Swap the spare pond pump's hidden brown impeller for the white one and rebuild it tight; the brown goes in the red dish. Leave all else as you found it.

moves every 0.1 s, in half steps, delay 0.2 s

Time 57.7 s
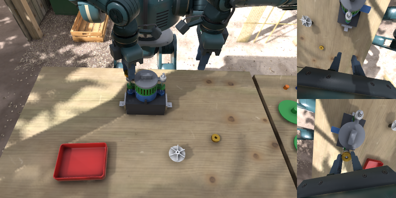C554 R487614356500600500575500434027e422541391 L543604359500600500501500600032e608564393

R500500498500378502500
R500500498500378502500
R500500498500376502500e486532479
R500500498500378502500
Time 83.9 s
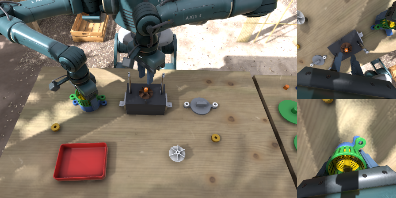C554 R446654356500600500430500571078e381590394 L501618354500600500431500572027e572559374

R500500500 L502554500
L502552500e501516492
R500498500 L500546500
L498536500
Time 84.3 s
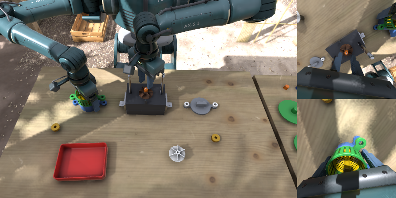C554 R446654356500600500430500572094e381590394 L501626354500600500430500571027e572563372

L500520500
hold
hold
L500498500500500502482
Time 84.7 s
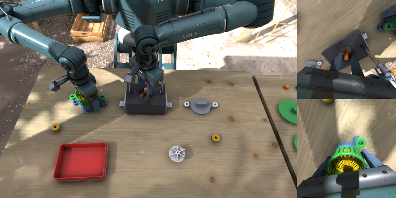C554 R446654356500600500430500572094e381590394 L501633354500600500430500571027e572565371

L500500500
L500500500500500500500
hold
L500500500
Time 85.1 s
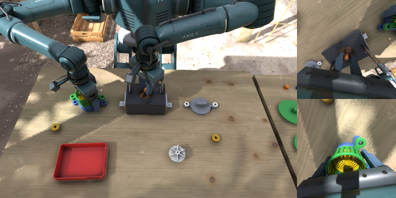C554 R446654356500600500430500572094e381590394 L501633354500600500430500571013e572565371

hold
L500500500500500500496
L500500500500500500504
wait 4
R500474500 L500476500
R500444500 L502450498
R502416500 L509430491
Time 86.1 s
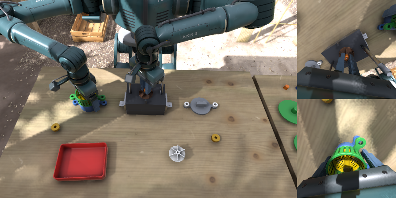C554 R446652356500600500430500572094e381589394 L501631354500600500430500571013e572564372

R508400499 L523430480e515472519
R526396500 L543460463
R548404501502504500500e536446473 L560496448
R576430499502528500500 L570532439
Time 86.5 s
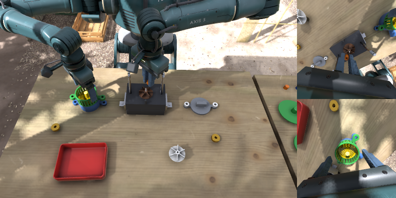C554 R449629356500600500430500572094e383582393 L507618348500600500430500571013e576560375

R598456497500552500460 L576552434
R610484498500558500500 L576560434
R614502498500552498500 L576558434498500500500e536536499
R616512498500550498500 L576558434e532534502
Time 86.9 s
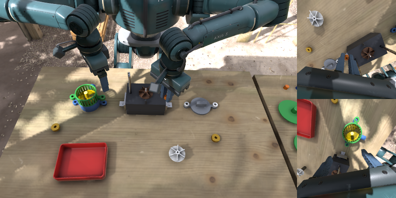C554 R467621356500600500454500589081e397572382 L522627336500600501430499571013e586568374

R614514498500550498500 L574560437e526540498
R604512497500548500500 L566570441e518542495
R590512498498544500500 L557578450e512542493
R564522499498528498500 L536574469e506536494
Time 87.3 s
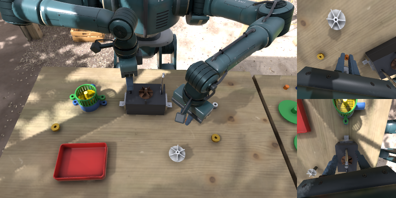C554 R491624356500600501489499599054e418567373 L538641323500600500430500571013e591576374

R534530500 L515564487
R512520499 L504544496
L500528498
R500500500 L498512500
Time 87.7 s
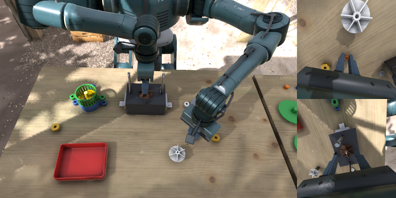C554 R501628356500600500502500600054e427568370 L543655318500600500430500571013e592583373

hold
hold
hold
hold
L500500500
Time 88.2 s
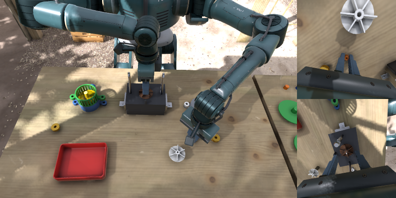C554 R501628356500600500502500600054e427568370 L543656318500600500430500571013e592584372

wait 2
R500500500
R500508500 L500500500500500500510
R500524500 L500500500500500500509
R502538500500498500500 L498492500500500500510
R502540500 L496470498
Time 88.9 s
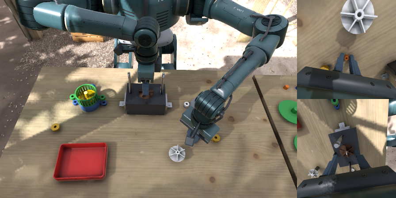C554 R501632356500600500501500600054e427569370 L543656318500600500430500571022e592584372

R500530500500500500482 L489446491500504500531
R498516500 L476426476500510500500
L459424457500520500500
L441442438500538500500
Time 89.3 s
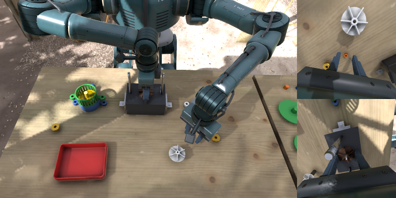C554 R501637356500600500501500600043e427572369 L541645316500600500432500574045e589580372

L435466434500548500500e397502467
L444484446500540500500e406506477
L463492463498524500500
L485498481498512500500
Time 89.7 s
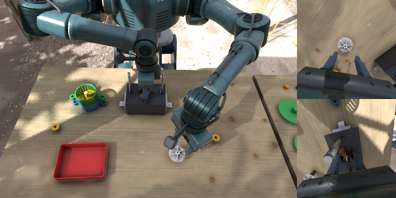C554 R501637356500600500501500600038e427573369 L528636304500600501456500590053e570580366

hold
L500502500
hold
hold
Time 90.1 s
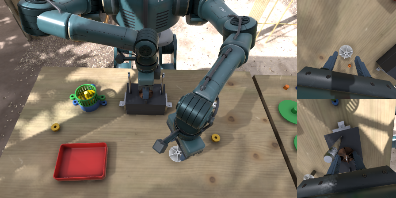C554 R501637356500600500501500600038e427573369 L527636301500600500461500592053e566581365

hold
hold
R500478500 L502518498
R500454500 L504536498
R500440500 L504542500
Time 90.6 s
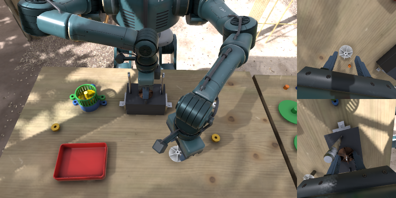C554 R501634356500600500501500600038e427572369 L527639301500600500461500592053e566581365

R502436500 L500534500500500500482
R500434500 L500520500
R498430500
R491420493 L500502500
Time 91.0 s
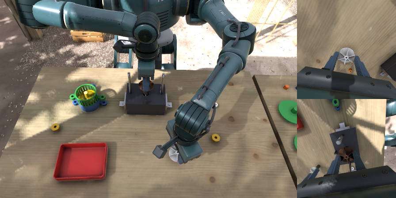C554 R501622356500600500501500600038e427566371 L527645301500600500461500592041e567585364

R483416481e497464518
R463436461
R446468440
R433506427
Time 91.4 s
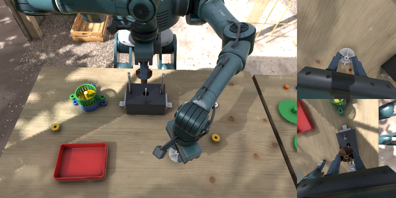C554 R495605349500600500501500600038e425560374 L527645301500600500461500592038e567585364

R428532423
R428544421
R430546423
R428548423
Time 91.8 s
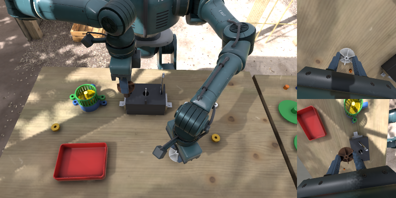C554 R480612332500600500501500600038e418566374 L527645301500600500461500592038e567585364

R428548423
R428548423
R430548423
R430546423500500502500
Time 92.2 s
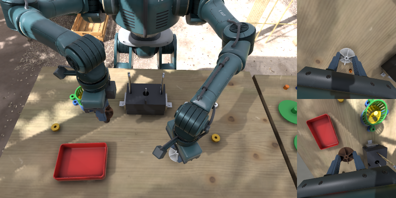C554 R467621318500600500501500600038e415574372 L527645301500600500461500592038e567585364

R432544425
R446536440
R461526457
R480514477
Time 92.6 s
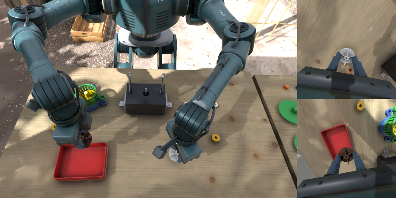C554 R453630303500600501501499600038e418581369 L527645301500600500461500592038e567585364

hold
hold
hold
hold
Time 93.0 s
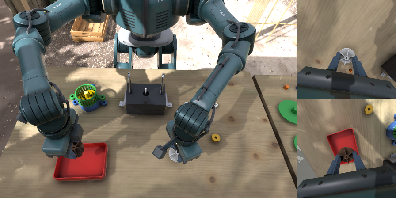C554 R450632300500600500501500600038e419582368 L527645301500600500461500592038e567585364

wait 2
R502520496 L500474502
R502542496 L497448508
R500552498 L484434533500498500500e517456511
R500548500 L472434560500496500500e527446516
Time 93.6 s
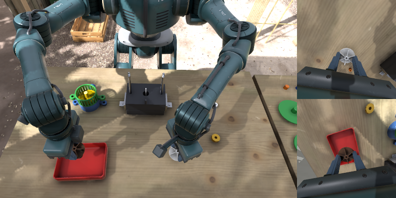C554 R450638299500600500501500600038e420584368 L526638302500600500461500592038e567583365

R500538500 L464440581500494500500
R500526500 L458448589502494500500
R500512500 L455450593502496500500
L456450593502496500500e511456519
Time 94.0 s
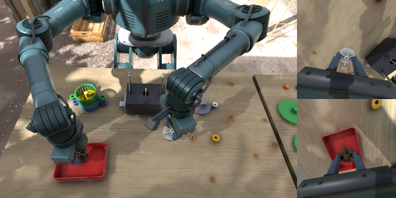C554 R450645299500600500501500600038e419588367 L518625320500600500457500590038e573572369

L457452595502494500500e505454520
L456452593500494500500e499458518
L456452591500494500500e493462519
L458454589502494500500e487462517
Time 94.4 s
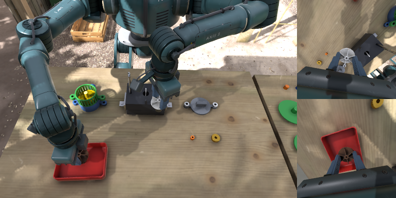C554 R450645299500600500501500600038e419588367 L508615340500600499454501589038e575563373

L465462573e487468515
L474472552502498500500
L486488527
L495496508
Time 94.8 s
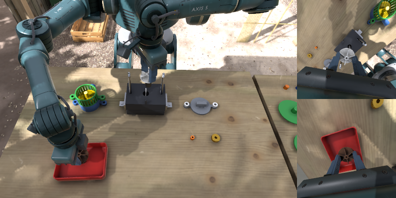C554 R450645299500600500501500600038e419588367 L501608353500600500451500587038e572556376

L500500500
hold
hold
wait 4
R500502500500500500515 L500518500
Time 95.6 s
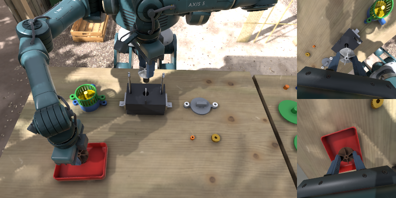C554 R450645299500600500501500600038e419588367 L501608354500600500451500587038e572556376

L500538500
L500546500
R500498500 L500542502
L500534502
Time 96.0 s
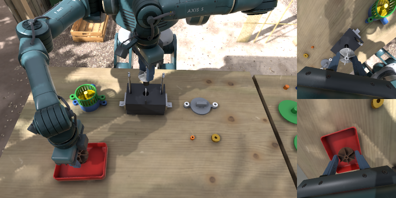C554 R450646299500600500501500600053e419588367 L501614354500600500451500587038e573559374

L500524500
L500512500
hold
hold
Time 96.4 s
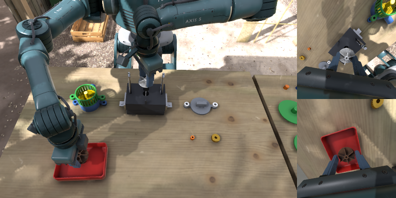C554 R450645299500600500501500600053e419588367 L501620354500600500451500587038e573561373

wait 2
L500518500
L500536500e500508496
L500546500
L500544500
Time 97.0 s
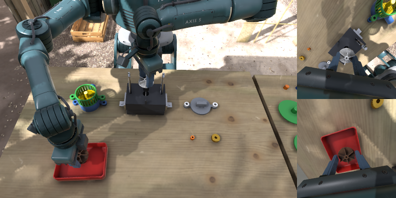C554 R450645299500600500501500600053e419588367 L501622354500600500451500587038e573562373

L500544502
L500542500
L500534500
L500522500
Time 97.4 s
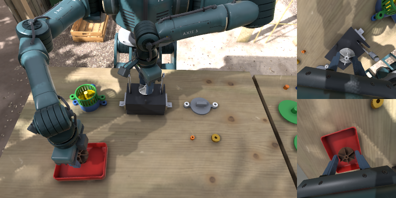C554 R450645299500600500501500600053e419588367 L501632354500600500451500587038e572566371

L500512502
hold
L500502500
hold
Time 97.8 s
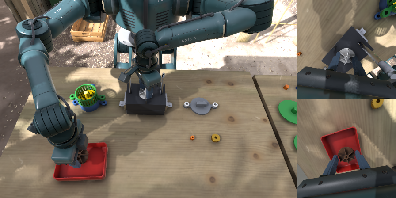C554 R450645299500600500501500600053e419588367 L501636354500600500451500587038e572568370

L500500500
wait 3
R498472504 L500500500500500500512
R499444514500496500540 L500496500500500500515
R497434542500484498500 L500472500
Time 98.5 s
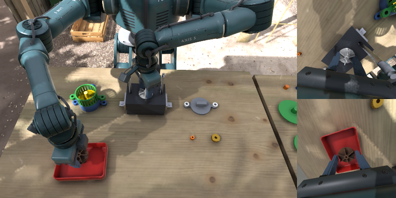C554 R450643300500600500501500600053e418587368 L501636354500600500451500587041e572568370

R495444573500472500500 L500442498
R491466601500460500500 L502412496
R490488619502450500500 L509392491e508456524
R489500625502448500500 L525398478500498500500e516460525
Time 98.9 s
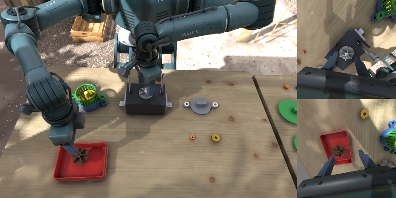C554 R449632314500600499482501598082e405581375 L501625353500600500451500587053e573564372

R491504627502450500500 L543416463500494500474e526474522
R491504625502450500500 L568454441500488500500e539496513
R492504619502452500500 L583490428500482500500e547512509
R493502599502460500500 L591518421500480500500e546524505
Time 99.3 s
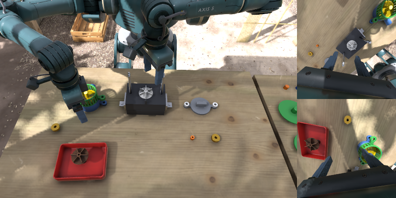C554 R447632340500600499447501585093e388581387 L510607346500600500448500585044e578558376

R495502573502470500500 L591532421500482500500e540530501
R499502536502484500500 L587544424500482498500e534532498
R499502512 L581554428498480498500e530534496
L570574439498484500500e526540494
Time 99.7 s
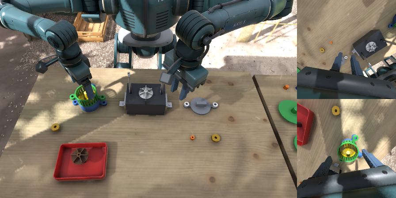C554 R445632356500600499430501571093e381582395 L530613330500600501436499577027e587564377

L555594452500492500500e519548491
L536608469e513548489
L519610485
L506594496498500500500
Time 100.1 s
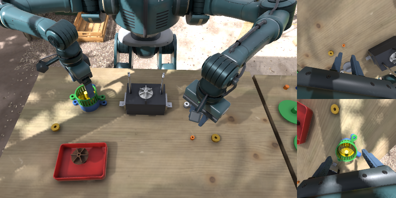C554 R445632356500600500430500571093e381582395 L542632319500600501430499572027e592574375

L500566498
L500534500
hold
hold
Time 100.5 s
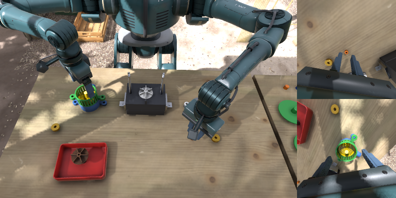C554 R445632356500600500430500571093e381582395 L543647318500600500430500572027e592581373

hold
hold
L500500500
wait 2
R502522500 L500518500
R502546502 L500536500
R502556500 L500542500
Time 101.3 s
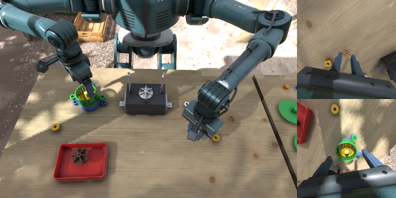C554 R445632356500600500430500571093e381583395 L543647318500600500430500572027e593581373

R500552500 L500534500500500500482
R502550500 L500520500
R500550500 L500508500
R500548500e500510498
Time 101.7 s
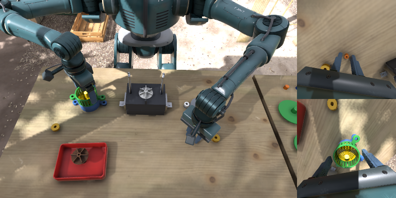C554 R446645356500600500430500571093e381588394 L543655318500600500430500572018e592585373

R500540500
R500524500
L500500500500500500496
R500500500 L500500500500500500504
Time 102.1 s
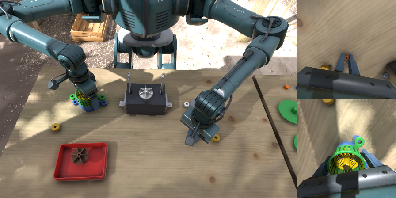C554 R446653356500600500430500571093e381590394 L543656318500600500430500572013e592585373

R500498500500500500477
hold
R500500500
hold
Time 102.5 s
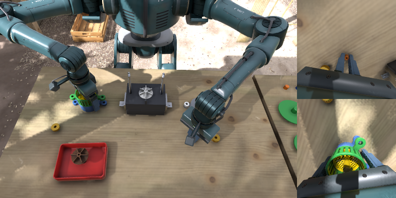C554 R446654356500600500430500571085e381590394 L543656318500600500430500572013e592585373

hold
hold
hold
R500502500500500500490
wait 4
L498474500e498482502
L496446502e500470506
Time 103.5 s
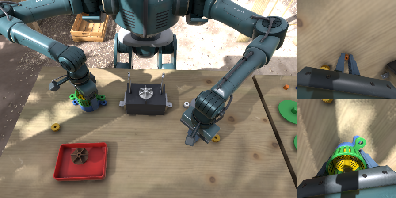C554 R446654356500600500430500571078e381590394 L543656318500600500430500572013e592585373

L487420511e499458508
L475408522e497454510
L457412537e488454507
L440430552e482458505
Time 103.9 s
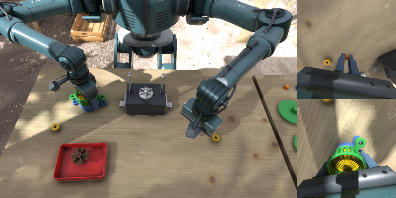C554 R446654356500600500430500571078e381590394 L540640321500600499430500572013e592577374

L426450563
L421468570
L417478570502500500500
L415482572
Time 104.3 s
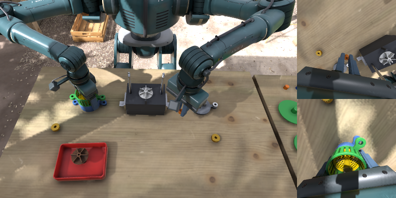C554 R446654356500600500430500571078e381590394 L525628333500600499430500572013e588569375

L417482572e451472493
L421482568e448470496
L436486555
L455492539
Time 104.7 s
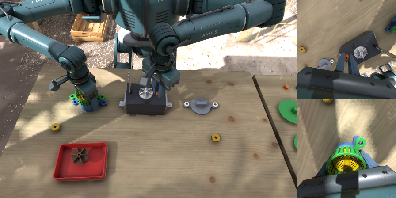C554 R446654356500600500430500571078e381590394 L507624348500600500430500572013e577563373

L477496520
L492498507
hold
L500500498
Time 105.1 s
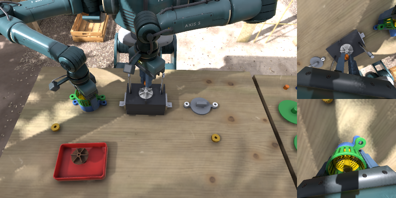C554 R446654356500600500430500571078e381590394 L501623354500600500430500572013e573562373

hold
hold
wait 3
L500518502
L500536502
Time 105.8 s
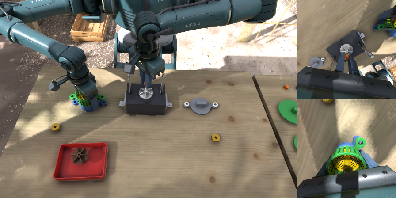C554 R446654356500600500430500571078e381590394 L501623354500600500430500572013e573562373

L500538500
L500528500
hold
L500504500
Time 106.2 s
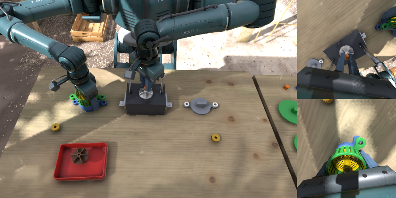C554 R446654356500600500430500571078e381590394 L501630354500600500430500572013e573565371

hold
hold
L500510500
L500518500
L500514500
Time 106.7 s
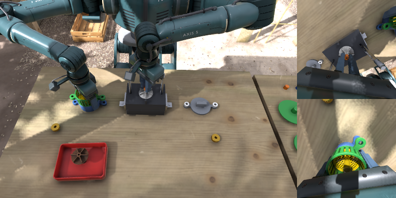C554 R446654356500600500430500571078e381590394 L501631354500600500430500572013e573566371

hold
hold
L500500500
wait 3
R500474500 L500500500500500500510
R500446500 L500496500500500500514
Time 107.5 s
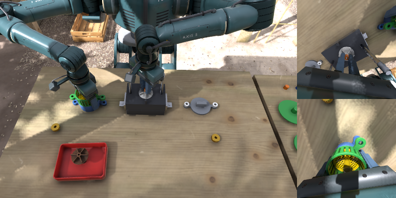C554 R446653356500600500430500571078e381590394 L501633354500600500430500572013e573567371

R502418498 L500474500500504500500
R502402500 L500446500500510500500
R500394500 L502416498500516500500
R502396502e508456501 L508396499500522500505e506460522
